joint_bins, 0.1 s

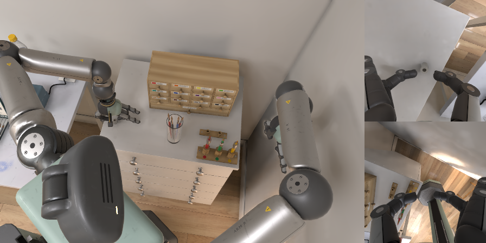R joints 120 14 -128 70 -75 36 -105, 636 -171 212, -2 -5 -100, -41 -91 5, 31, tips 0 -25 129, 23 102 130, 0 23 131, -23 102 129. L joints 110 81 -126 131 -76 -9 97, 343 383 31, 0 0 -100, -76 65 0, 30, tips 0 25 129, 23 -102 129, 0 -23 131, -23 -102 129. Torso joints 712. Base. Camera 86 -195 1125, 37 30 -88, 70 -71 5

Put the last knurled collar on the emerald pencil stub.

128 128 128 128 128 128 128 63 128 128 128 128 128 128 128 128 128 128 128 128 127 126 128 127 130 127 128 62 128 128 128 128 128 128 128 128 128 128 128 128 128 128 128 128
